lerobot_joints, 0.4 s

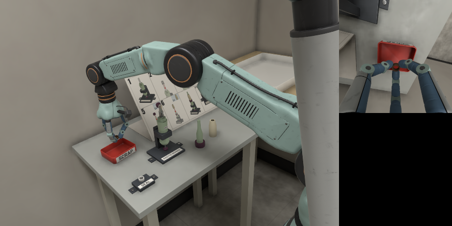R joints -6 45 50 -1 74 -59, 636 69 839, 0 0 -100, 41 91 0, 14, tips 0 -15 146, 14 8 146, -12 8 147. Torso joints 132. Base. Camera -106 541 1351, 62 -64 -46, -75 -65 -10
{"j1.pos": -6.3, "j2.pos": 44.8, "j3.pos": 49.8, "j4.pos": -1.4, "j5.pos": 73.7, "j6.pos": -59.1, "grip.pos": 10, "thumb_x.pos": 0.0, "thumb_y.pos": -14.8, "thumb_z.pos": 146.4, "index_x.pos": 14.0, "index_y.pos": 8.1, "index_z.pos": 146.4, "middle_x.pos": -12.2, "middle_y.pos": 7.8, "middle_z.pos": 146.7, "t1.pos": 131.8, "forward.pos": 0.0, "left.pos": 0.0, "turn_left.pos": 0.0}

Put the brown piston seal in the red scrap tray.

{"j1.pos": -6.3, "j2.pos": 45.0, "j3.pos": 50.5, "j4.pos": -1.4, "j5.pos": 72.8, "j6.pos": -59.0, "grip.pos": 0, "thumb_x.pos": 0.0, "thumb_y.pos": -11.3, "thumb_z.pos": 145.1, "index_x.pos": 6.9, "index_y.pos": 5.1, "index_z.pos": 143.3, "middle_x.pos": -4.7, "middle_y.pos": 5.3, "middle_z.pos": 143.3, "t1.pos": 131.8, "forward.pos": -0.2, "left.pos": 0.1, "turn_left.pos": 0.0}
